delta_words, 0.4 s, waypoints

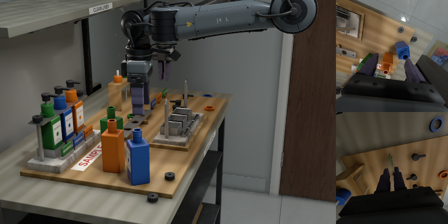R -15 476 1740, 0 100 0, 96 0 -29, 15. L -71 369 1075, 0 100 0, -12 0 -99, 72. Base. Camera 580, 0 34 94, 100 0 0

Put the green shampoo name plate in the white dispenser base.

R right 1 down 30 away 8 tipaway 0 L right 0 B500500500
